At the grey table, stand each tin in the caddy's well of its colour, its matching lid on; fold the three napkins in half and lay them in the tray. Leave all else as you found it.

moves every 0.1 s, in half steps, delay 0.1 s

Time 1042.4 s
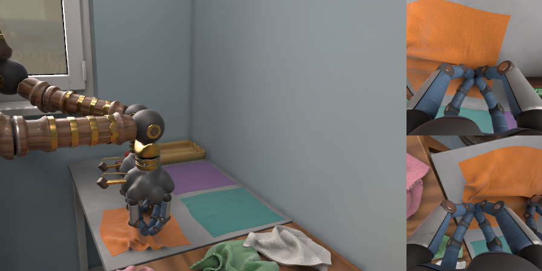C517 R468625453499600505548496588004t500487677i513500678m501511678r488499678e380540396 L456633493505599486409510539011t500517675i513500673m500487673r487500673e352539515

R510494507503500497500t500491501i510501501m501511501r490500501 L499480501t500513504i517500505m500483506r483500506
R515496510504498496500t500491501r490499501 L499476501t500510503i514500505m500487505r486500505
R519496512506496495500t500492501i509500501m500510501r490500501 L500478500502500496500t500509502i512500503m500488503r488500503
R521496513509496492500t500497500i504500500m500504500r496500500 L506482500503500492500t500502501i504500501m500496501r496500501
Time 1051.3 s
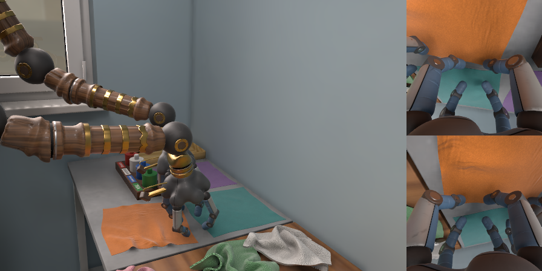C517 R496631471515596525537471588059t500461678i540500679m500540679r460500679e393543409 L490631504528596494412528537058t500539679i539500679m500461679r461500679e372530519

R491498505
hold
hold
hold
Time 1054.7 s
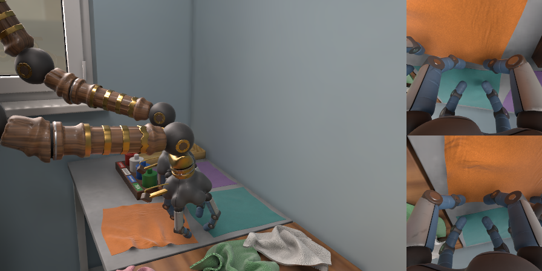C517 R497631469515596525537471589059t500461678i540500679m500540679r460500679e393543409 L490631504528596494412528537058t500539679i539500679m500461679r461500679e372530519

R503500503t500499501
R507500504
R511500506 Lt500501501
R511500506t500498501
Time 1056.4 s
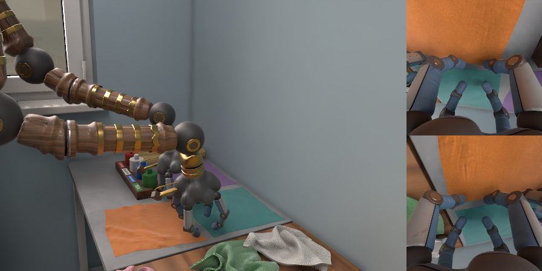C517 R503631471515596524537472589059t500461679i540500679m500540679r460500679e398544414 L490631504528596494412528537059t500539679i539500679m500461679r461500679e371531519

R493482498 L490484495
R487478495503498500500t500498499i502500500m500502500r498500500 L485480495497502500500t500502499i503500500m500498500r498500500
R483482494504498504500 L480484494493502501500m500498500r498500500
R480490494504500507500r498500500 L479492492491502503500t500502500i503500500m500497500r497500500
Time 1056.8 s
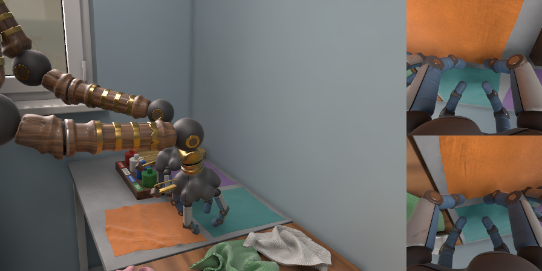C517 R501627471514596526536471588062t500459679i541500679m500540679r460500679e396544412 L488627503528596492412529537062t500541679i541500679m500460679r460500679e367533519

R482494495505500509500t500498500i503500500m500503500r497500500 L479496492491504503500t500502500i503500500m500497500r497500500
R479496492505500509500t500497500i503500500m500503500r497500500 L478496491490504504500t500503500i503500500m500497500r497500500
R475496491505500509500t500497500i504500500m500504500r496500500 L473498489490504504500t500503500i503500500m500497500r497500500
R472496491505500509500 L471496489490504504500i503500500m500497500r497500500
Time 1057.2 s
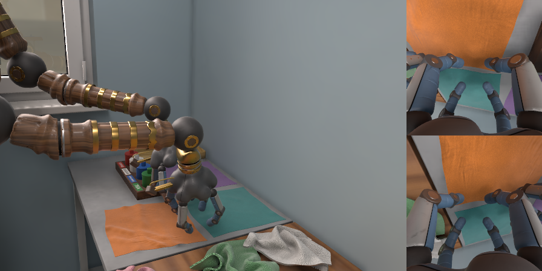C517 R497626469508595529538470587068t500456679i544500679m500543679r457500679e394544411 L483627501525596484412529538068t500544679i544500679m500456679r456500679e364534519

R468496492505500509500t500497500i503500500m500503500r497500500 L468496489490504504500t500503500i503500500m500497500r496500500
R465496489504500510500i503500500m500503500r497500500 L465498486490502504500i503500500m500497500
R462496489504500510500t500497500i504500500m500504500r496500500 L462498486490502501500t500503500i503500500m500497500r497500500
R462498489505502509500t500498500 L462498486490504501500i503500500m500497500r497500500
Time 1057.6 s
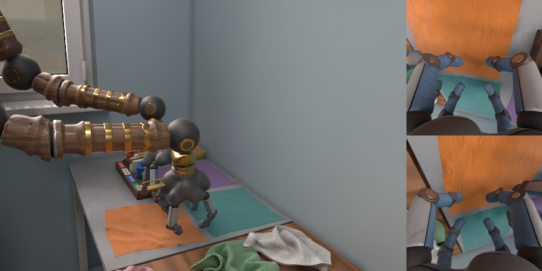C517 R490625467501595532541470586075t500453679i547500679m500547679r453500679e391543408 L476626498522595477412530537075t500548679i547500679m500453679r453500679e358537519

R458498487505500509500t500496500i503500500m500504500r497500500 L457500483490504504500t500503500i503500500m500496500r497500500
R455498487505500509500t500497500 L457498483490504504500
R455500487505500509500t500497500i503500500m500503500r497500500 L457498483490504504500t500504500i503500500m500497500r497500500
R459498489505500509500t500498500i503500500m500502500r497500500 L459498483491502503500m500498500
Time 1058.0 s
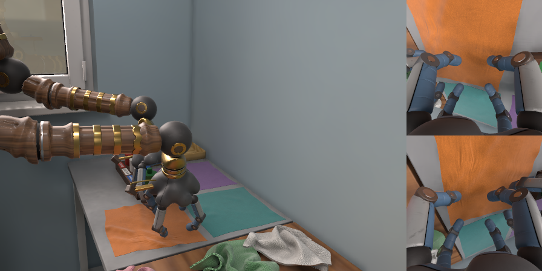C517 R480625464496593536544469585083t500449679i551500679m500551679r450500679e386542403 L467626494519593469413531538082t500551679i551500679m500449679r449500679e350539518

R468498492t500498500m500502500 L468500486494502503500i502500500m500498500r497500500
R476500495501500504500 L476500492
R487500498 L489498497i501500500r499500500
L496500498499500501500
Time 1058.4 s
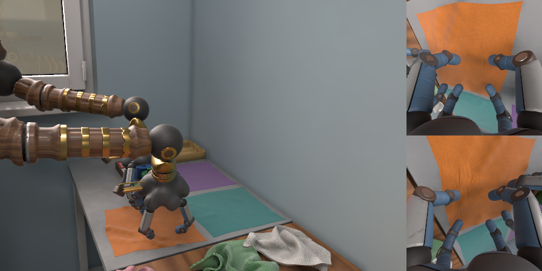C517 R474625463492592538545469584087t500447679i553500679m500553679r447500679e384542401 L461626491518592466413531538087t500553679i553500679m500447679r446500679e346540517

R497498500
hold
hold
hold
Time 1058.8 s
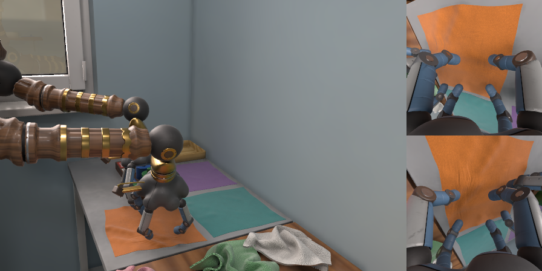C517 R474625463492592538545469584087t500447679i553500679m500553679r447500679e384542401 L461626491517592465412530537087t500553679i553500679m500447679r446500679e347540517

hold
L496498501
hold
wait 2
R497506500 L497506500
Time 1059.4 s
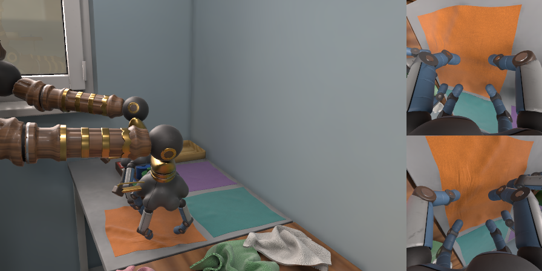C517 R474625463492592538545469584087t500447679i553500679m500553679r447500679e384542401 L461626491517592465412530537087t500553679i553500679m500447679r446500679e346540517

R497512500 L497512500
R497512500 L497512500
R497510500 L500508500
R499510501 L499506501
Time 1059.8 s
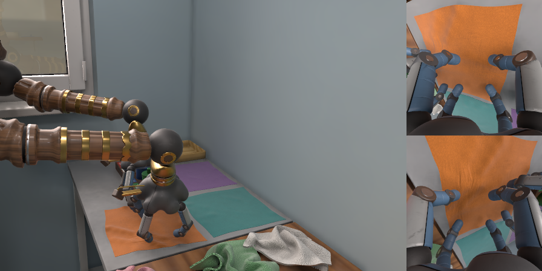C517 R474628463491592538545469584087t500447679i553500679m500553679r447500679e384542401 L461629491517592465412530538087t500553679i553500679m500447679r446500679e347540517

R499510501 L497506500
R497506500 L497504500
R499502499t500502500i498500500m500498500r502500500 L497502500t500498500i498500500m500502500r502500500
R500502500t500502500i495500499m500495499r505500499 L499502501t500498500i495500499m500505499r505500499
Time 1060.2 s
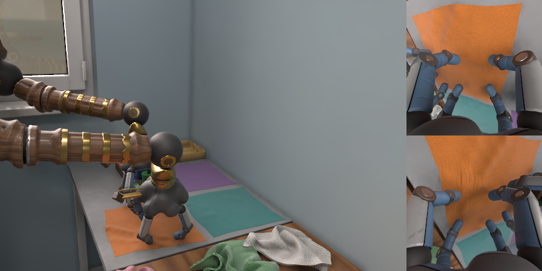C517 R474630463491592538545470584086t500448678i553500679m500553679r447500679e384542402 L461630491517592465412530538086t500553678i553500679m500447679r446500679e347540517

R503502500t500506499i490500498m500490498r510500498 L500502503t500494499i489500498m500510498r510500498
R504502499t500509498i486500496m500486496r515500496 L503502503t500491498i485500496m500514496r515500496
R504502499i491500498m500491498r510500498 L504502504i490500498m500510498r510500498
R503500500t500507499i491500498m500490498r510500498 L501500504t500492498i490500497m500510497r510500497
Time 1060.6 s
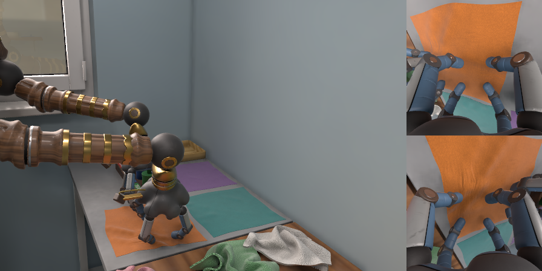C517 R475630462491592538545470584064t500456677i540500676m500541676r460500676e385542402 L461630492517592465412530538064t500544677i539500676m500460676r460500676e348540517

R501498499i496500500m500496500r504500500 L498498504t500496500i496500500m500504500r504500500
R500498497t500495502i506500503m500506503r494500503 L496498504t500505502i506500503m500494503r494500503
R500500497t500495502r491500503 L498500504t500505503i510500504m500491504r491500504
hold
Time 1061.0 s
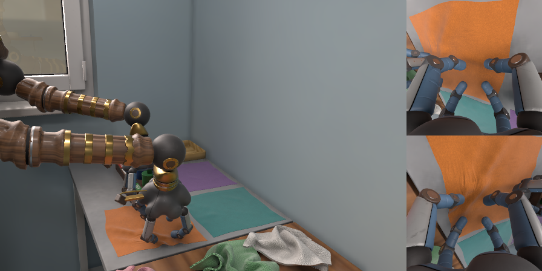C517 R476631462492592538545469584064t500457677i540500677m500540677r461500677e385542403 L461630493517592465412530537064t500543678i539500677m500460677r460500677e348540517

hold
Rt500497502 Li501500500
Lt500502501
Rt500496502
R500500500 L500500503
Rt500498501i499500500m500499500r501500500 L501502504t500501501i499500500m500501500r501500500
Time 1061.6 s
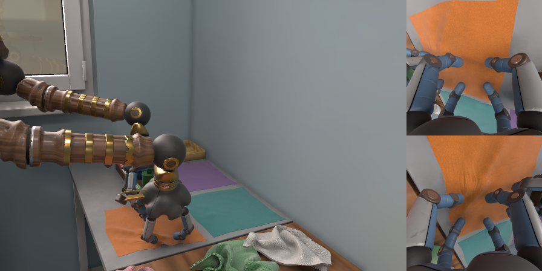C517 R476630462491592538545470584068t500457678i544500678m500544678r456500678e386542403 L462630493517592465412530537069t500544679i545500679m500455679r455500679e349540518

Rt500502499i496500499m500496499r504500499 L503502506t500497499i494500498m500506498r506500498
R499502499t500506499i492500498m500491498r508500498 L503502509t500494498i490500497m500510497r511500497
R501502499t500509497i488500496m500487496r512500496 L501502507t500491497i486500495m500514495r514500495
Rt500506499i492500498m500492498r508500498 L501500504t500495499i492500498m500508498r508500498
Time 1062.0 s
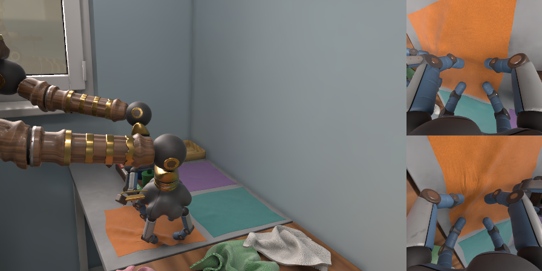C517 R476631462491592538545470584062t500459678i541500678m500541678r459500678e386542403 L462631494517592465412530537061t500541678i540500677m500460677r460500677e350539518

R500498500t500506498i491500497m500492497r509500497 L501498504t500494499i493500498m500507498r507500498
R499498499t500495502i507500503m500508503r493500503 L498498504t500504503i507500504m500493504r493500504
Lt500503502i504500503m500496503r496500503
Lt500504502i508500503m500493503r492500503
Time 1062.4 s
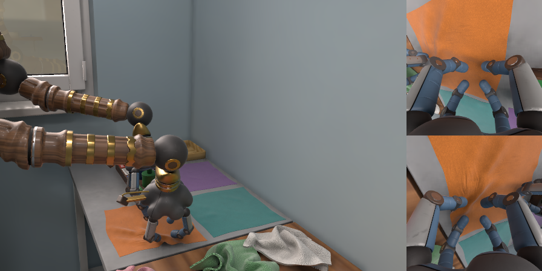C517 R477631461492592538545469584052t500463677i535500676m500535677r465500676e386542403 L463631495517592465412530538051t500536678i534500677m500466677r466500677e350539518

Rt500497501 Lt500503501
Rr499500501 Li503500501m500497501
Rt500497502 Lt500506501i504500501m500496501r496500501
L499494499500500497500t500507501
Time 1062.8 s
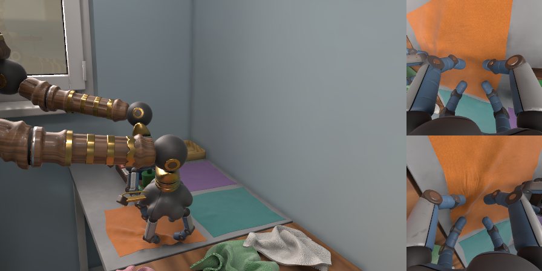C517 R477631462492592538545469584060t500461678i540500678m500541678r459500679e386542403 L463631495517592465412530537056t500538678i539500679m500461679r461500679e350539518

Rt500496502 L497488497502500496500t500507501m500497500r497500500
L495488494t500510501i506500500m500494500r494500500
L493490493t500502500i503500500m500497500r497500500
Rt500495502 L492492491t500504500i507500500m500492500r493500500
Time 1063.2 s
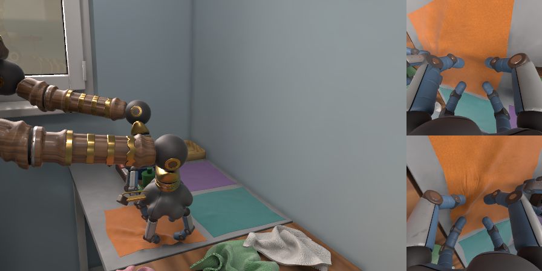C517 R477631462492592538545469584060t500461679i541500678m500541678r459500679e386542403 L463629494519592466413532538072t500548679i544500679m500456679r456500679e348540518

L492494491t500500499i503500500m500496500r497500500
L490498493t500506500i508500500m500492500r492500500
R497502500t500494501 L490498493t500505500
L492500494
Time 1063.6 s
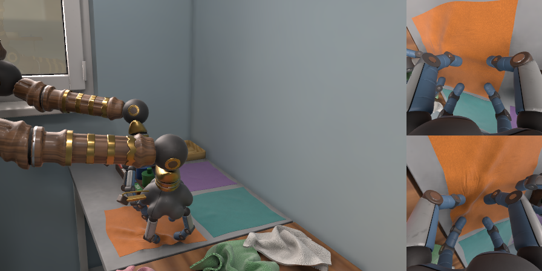C517 R477630462492592538545469584060t500461679i541500678m500541678r459500679e386542403 L461628492519592466413532538082t500551679i550500679m500449679r450500679e346540517

L493502498
R496502498501500499500t500494502 L494504500
L497506500
R496504498500500497500t500494502 L499506499
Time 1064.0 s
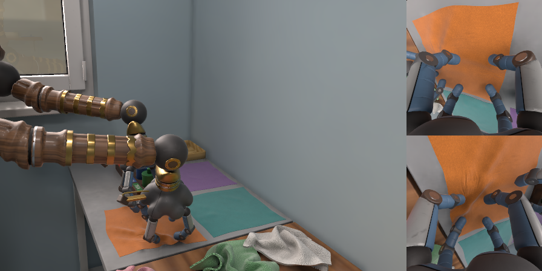C517 R477631462492592538545469584061t500460678i541500678m500541678r459500679e386542403 L460629492519592466413532538087t500554679i553500679m500447679r447500679e346540517

L499506499
R497504497501500499500
Rt500497502i499500501m500499501r501500500 Lt500498501i497500500m500503500r503500500
Rt500501500i497500499m500497499r505500498 L500506503t500498500i495500499m500505499r505500499
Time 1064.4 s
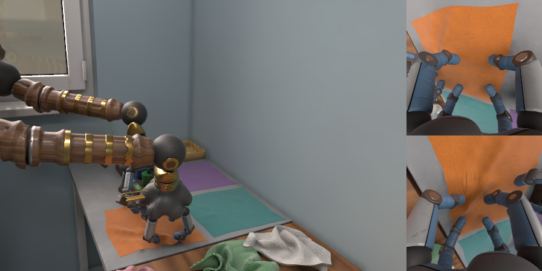C517 R477631462493592539544468584061t500461678i541500678m500541678r459500679e386542403 L460630492518592466413531538086t500553678i553500679m500447679r447500679e346540517

R499506499t500504499i492500497m500492497r510500497 L501506504t500494499i490500498m500510498r510500498
R501504499t500508497i487500495m500487495r514500495 L505506506t500491498i486500496m500514496r514500496
R504502502t500507498i488500496m500488496r512500496 L505506506t500493499i490500498m500510498r510500498
Rt500506498i491500497m500491497r509500497 L503502506t500493498i490500497m500510497r510500497
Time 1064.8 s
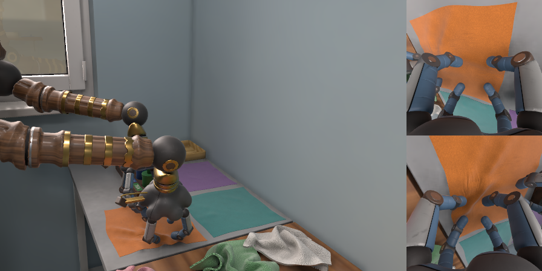C517 R477631461493592539545468584044t500467676i531500675m500531675r471500675e386542403 L461630493518592466413531538066t500545677i542500676m500459676r459500676e347540517

R500498500t500504499i495500499m500494499 L501500507t500496500i495500500m500504500r505500500
R499498499t500493504i510500505m500510505r489500505 L500502506t500494499i494500499m500506499r506500499
R499498499t500492504 L500500506t500494499i494500499m500506499r506500499
Lt500494499i493500498m500507498r507500498
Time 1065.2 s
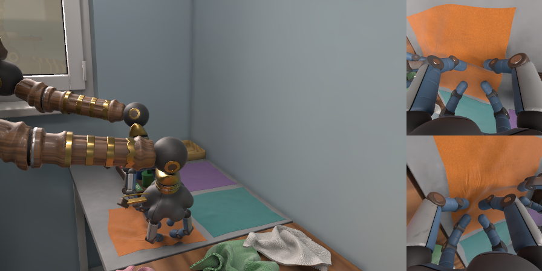C517 R478632461493592539544468584042t500469677i530500676m500530676r471500676e386542403 L461631494518592466413531538052t500538676i534500675m500466675r466500675e347540517

Rt500495502 Lt500505503i509500504m500491504r491500504
Rt500494502
hold
Rt500493503 L497500500t500506502
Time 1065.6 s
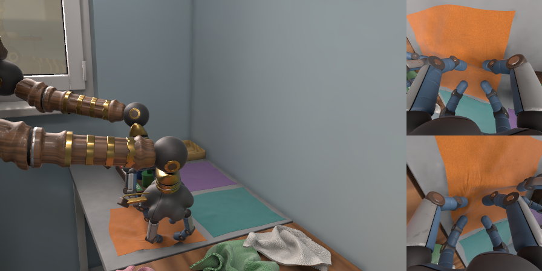C517 R478631461493592539544468584050t500467677i536500679m500536679r464500679e386542403 L462631494519592466413532538058t500538677i540500678m500460678r461500678e348540517

Rt500493503 L497500500t500506502
R496494498t500492503 L497496500t500507502r499500500
R496486498t500489503i503500500m500503500r497500500 L497490500t500508502i502500500m500498500r498500500
R496482498503500500500t500490502 L496486498t500507502r498500500
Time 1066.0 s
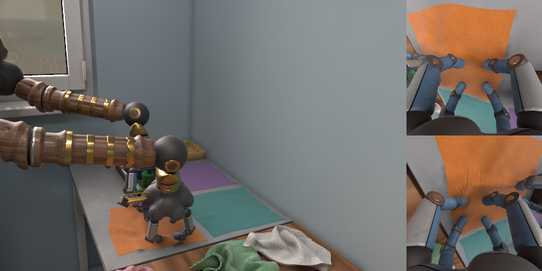C517 R478630461493592539544468584055t500462679i536500679m500537679r464500679e386542403 L462630494519592466413532538064t500542679i542500679m500458679r458500679e347540517

R494482500506500503500t500498500r497500500 L496484498499500499500t500504501i503500500m500497500r497500500
R493484501508500503500t500499498i505500500m500505500r494500500 L497486497497500500500t500501500i503500500m500497500r497500500
R493486504510500505500t500502498i504500500m500503500r496500500 L497490497497500500500t500500499i503500500m500497500r497500500
R491488503510498505500t500496499i508500500m500508500r492500500 L497492497497500500500t500501499i504500500m500496500r496500500
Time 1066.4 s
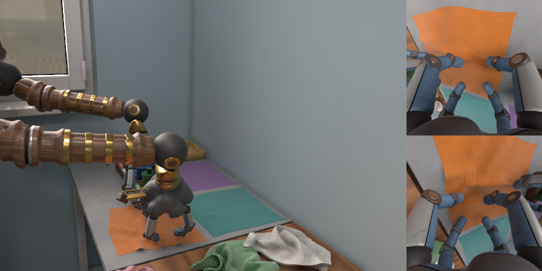C517 R477627461491590543545465582065t500456679i541500679m500541679r459500679e385542403 L462627493519592465413532537073t500547680i545500679m500455679r455500679e347540517

R491490503510498505500t500498500i503500500m500503500r497500500 L497494497497500500500t500501499m500498500r498500500
R490492501513500505500t500493500i507500500m500508500r493500500 L497494497496500498500t500504500i505500500m500495500r495500500
R490492501513500505500t500498500i503500500m500503500r497500500 L497496497t500502500i503500500m500497500r497500500
R490494498511500506500t500493500i508500500m500508500r492500500 L497498497497500500500t500505500i506500500m500494500r494500500
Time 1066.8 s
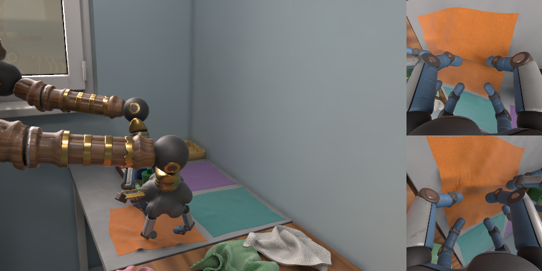C517 R475625462488585551546460579076t500452679i547500679m500548679r453500679e385542403 L462626493519591462413533536079t500550679i549500679m500451679r451500679e346540517

R492494500511498506500t500498500i503500500m500503500r497500500 L496498496496502501500t500502500i502500500m500497500r498500500
R491496503508498503500t500493500i507500500m500507500r493500500 L497500497t500505500i505500500m500495500r495500500
R491498503504500502500t500490500i510500500m500510500r490500500 L497500497t500504500m500496500r496500500
R490502498 L497502497
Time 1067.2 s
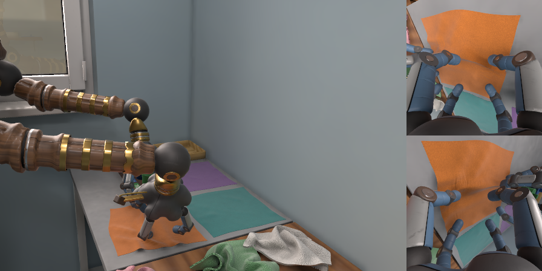C517 R474624462484581556547456577089t500446679i554500679m500554679r446500679e385542403 L461626492518590461413533536089t500554679i554500679m500446679r446500679e347540517

R490504498 L496504498
R494506500 L496506498
R497506500 L496506501
R499506501 L497506500
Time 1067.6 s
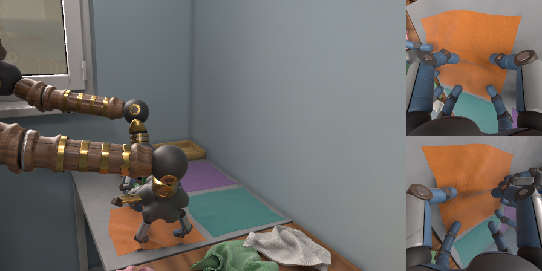C517 R473625462484581557547456576103t500438679i561500679m500561679r439500679e385542403 L461628491518590461413534537093t500556679i556500679m500444679r444500679e347540517

R499506501 L497504500
R497506500 L497504500
R497508500500500500500 L499506501
R497506500
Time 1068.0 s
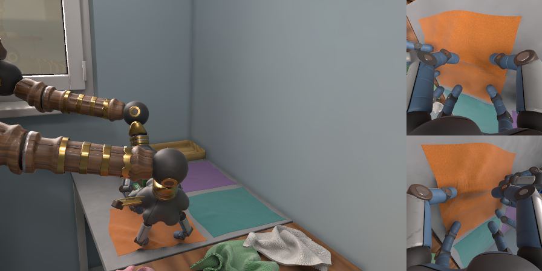C517 R473627462484581557547456576103t500439679i561500679m500562679r439500679e385542403 L461629492518590461413533536092t500556679i556500679m500444679r444500679e347540518

Rt500501500i498500500m500498500r502500500 L500504500t500499501i498500500m500502500r502500500
R500506500t500502500i495500499m500495499r505500499 L500506503499500499500t500498500i494500499m500505499r506500499
R503506500t500506499i490500498m500490498r510500498 L501506504t500494499i489500498m500510498r511500498
R504506502499500499500t500509499i485500497m500485497r515500497 L504506504500500497500t500490498i485500496m500515496r515500496
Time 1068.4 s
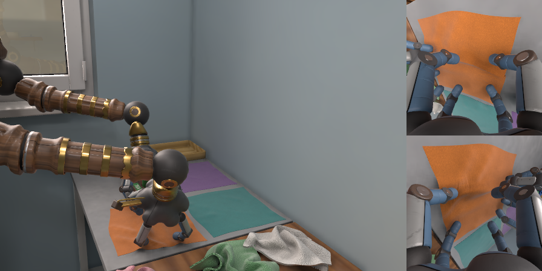C517 R473628462484581556548457577097t500442678i558500678m500558678r442500678e386542404 L461629492517590460413532536087t500554678i553500679m500447679r447500679e348540518

R506506503494500497500i490500499m500490499r510500499 L503504503501500499500t500493499i490500498m500510498r510500498
R503504503493500496500t500508499i490500498m500489498r510500498 L501502501503500500500t500492499i490500498m500510498r510500498
R501502501493500496500t500505500i495500500m500494500r506500500 L500500503t500502502i506500503m500495503r494500503
R500502500493500496500t500507500i492500499m500492499r508500499 L497500503503500500500
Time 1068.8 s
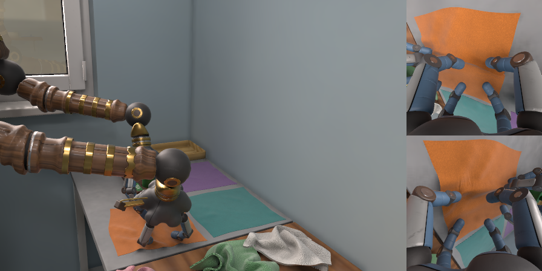C517 R474629462485584552547460578073t500452677i545500676m500544676r455500676e386542404 L462630493517591462412532537064t500544677i539500676m500460676r461500676e349540518

R500500500493500496500t500497502i505500503m500505503r495500503 L498500504503500500500t500502502i506500503m500495503r494500503
R501502499493500498500t500497502 L500502503503500500500t500501501i496500500m500503500r504500500
R503502500493500498500t500499501i504500502m500504502r496500502 L501504504503500500500t500497499i490500497m500509497r510500497
R504504502492500497500i497500500m500497500r503500500 L501504504503500500500t500493498i485500495m500514495r515500495
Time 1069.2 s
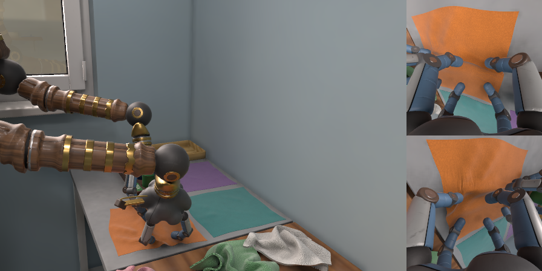C517 R475630462486587548546463580072t500455678i547500678m500547679r453500678e387542404 L462630493516592464412530537068t500543678i544500679m500456679r456500679e350539518

R504504502492500497500t500503500i491500498m500491498r510500498 L503504506503500500500t500495499i490500497m500509497r510500497
R506504500493500496500t500506498i486500496m500486496r514500496 L503502503503502500500t500495499i492500498m500508498r508500498
R504504502493498496500t500505499i490500497m500490497r510500497 L503500503503502500500t500498500i497500500m500503500r503500500
R503504500493498496500t500506498i491500497m500491497r509500497 L500500503503500500500t500496499i495500499m500505499r505500499
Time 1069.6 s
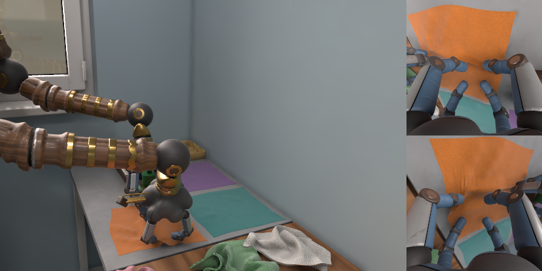C517 R476631462488590542546467583056t500460676i536500676m500536676r464500676e387543404 L463631494515593466412529538049t500537676i531500675m500468675r469500675e352539519

R503502500493500496500t500503500i497500500m500497500r503500500 L500500503501500501500t500498500i498500500m500502500r502500500
R501502501493500498500t500504500i495500499m500495499r505500499 L500500503501500501500t500496499i496500499m500505499r504500499
R501500501493500498500t500501501i499500501m500499501r501500501 L500500503504500502500t500499501i499500501m500501501r501500501
R503502500492500497500t500504500i495500499m500495499r505500499 L498500504t500503503i507500504m500494504r493500504
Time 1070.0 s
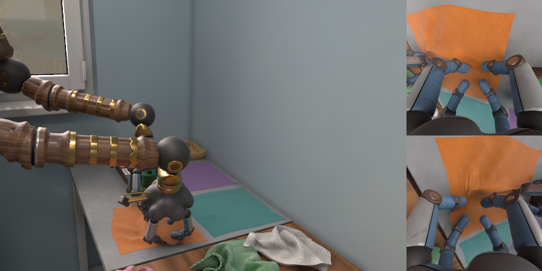C517 R477632462489592537545471585045t500465676i530500675m500530675r470500675e388543405 L464632495514593467412527539041t500533675i527500674m500472674r473500674e353538519

R503502500492500497500t500505499i494500499m500494499r506500499 L498500504503500500500t500505503i507500504r493500504
Rt500505499i494500498m500494498r506500498 Lt500500501i499500500m500501500r501500500
Rt500504499i495500499m500495499r505500499 L499502501t500496499i489500496m500510496r511500496
Rt500503499i496500499m500496499r504500499 Lt500494498i487500495m500513495r513500495
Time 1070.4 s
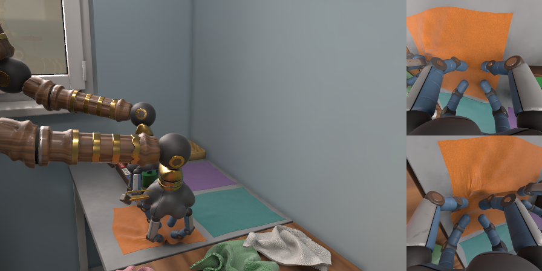C517 R478632461491594533545474586034t500470675i525500673m500524674r476500674e388543405 L464632495514594469412526539044t500533677i531500677m500469677r469500677e353538519

Rt500493504i509500505m500509505r491500505 L499500501500500500500t500503503i507500503m500494503r493500503
Rt500493505i512500506m500513506r487500506 Lt500506504
Rt500494504 Lt500507503r489500504
R496500498 Lt500507502
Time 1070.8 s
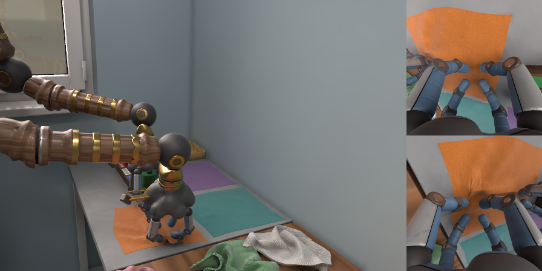C517 R478632462491594533544474586041t500469677i530500677m500530677r470500677e388543405 L464632496513594469412526539042t500531677i531500678m500469678r469500678e354538519

Rt500497502i500499500m499500500r500500501 Lt500506502i501500500m500499500r499500500
R496502498497500500500t500500501i496500499m500496499r504500499 L497500500t500509503i502500500m500498500r498500500
R497504497494500500500t500504498i490500496m500490496r509500496 L496496498t500508503i501500500m500499500r499500500
R499504499493500501500t500508497i485500494m500485494r514500494 L494492500t500511503i503500500m500497500r497500500
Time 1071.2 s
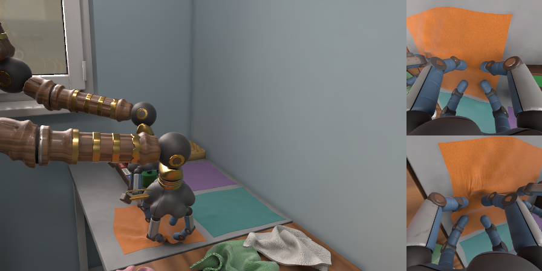C517 R478632461491594532544475586042t500470678i532500678m500532678r468500678e389543405 L464631496514594469412526539050t500534678i535500679m500465679r465500679e354538519

R500502500490500501500t500507497i487500494m500487494r512500494 L494492500t500508502i501500500m500499500r499500500
R500500500490498501500i492500497m500492497r508500497 L497490500t500507501i503500500m500497500r497500500
R500500500490498501500t500503499m500496499r504500499 L497490500i501500500m500499500r499500500
R499500499491500503500i498500500 L497490500t500499499i503500500m500497500r497500500
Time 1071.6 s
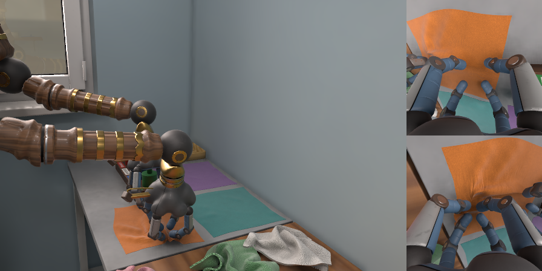C517 R479633461490596525544482588021t500478674i518500672m500518673r482500672e391543407 L464630496513594469412526539062t500544681i538500679m500462679r463500679e353538519

R500500500493500501500t500502500m500498500r502500500 L497490500t500496498i502500500m500498500
R500502500492500500500i498500500m500498500r502500500 L497490500t500497499i503500500m500497500r497500500
R499502499490500498500t500499502i502500502m500502502r498500502 L497490500
R499500499490498498500t500496503i506500504m500506504r494500504 L497492500
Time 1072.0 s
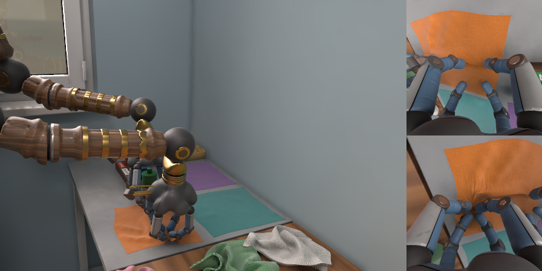C517 R479634461489598519544488589017t500480674i516500673m500516673r484500673e392543409 L464628495513594469412526539062t500541679i540500679m500460679r460500679e352539519

R500500500493498498500t500497502i505500503m500505503r495500503
R500502500493500498500t500499501i502500502m500502502
R499502499492500497500t500500501i499500500m500499500r501500500 L499498501
R500502497492500497500i497500499m500497499r502500500
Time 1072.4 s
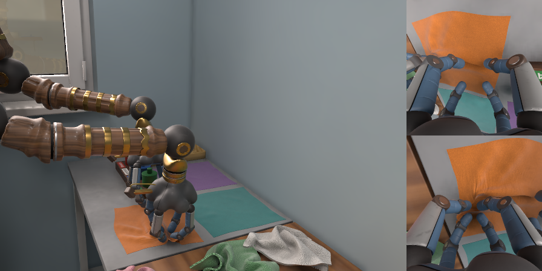C517 R479634460490599513543493590023t500479676i521500676m500521676r480501675e393543409 L464627496513594469412526539063t500541679i541500679m500459679r459500679e352538519

R501502499493500496500t500502500i495500498m500495498r504499499
R501502499493500496500t500502499i494500497m500494497r505499498
R500500500492500497500t500503499i494500497m500494497r506499497
R500500500t500504498i494500497m500494497r506500497
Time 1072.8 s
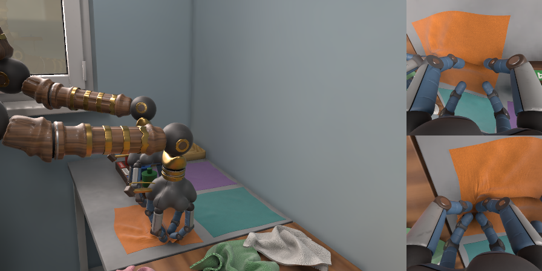C517 R480634459492599506543498590014t500482675i516500674m500516674r484500674e394544410 L464627496513594469412526539063t500541679i541500679m500459679r459500679e352539519

Rt500500501i500500501m500500501r500500501
Rt500497502i505500503m500505503r495500503
Ri504500503m500504503r496500503
Rt500498502
